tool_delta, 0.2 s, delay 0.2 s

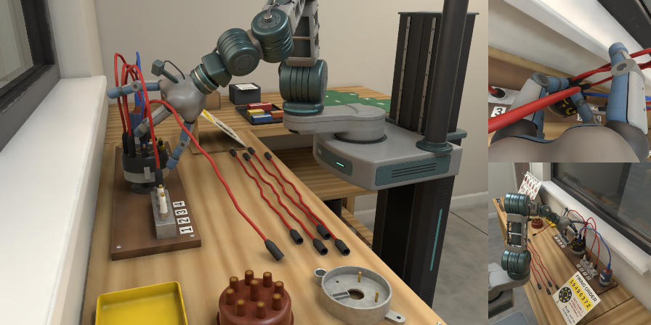R -220 250 862, -79 61 8, 14 5 99, 9, tips 0 -16 156, 96 0 156, 0 12 156, -96 0 157. Base. Camera 1283, -1 36 93, 100 2 0

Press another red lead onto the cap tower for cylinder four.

R494502503500500500491t500510495i501500500m500485491r500500500 B500500500
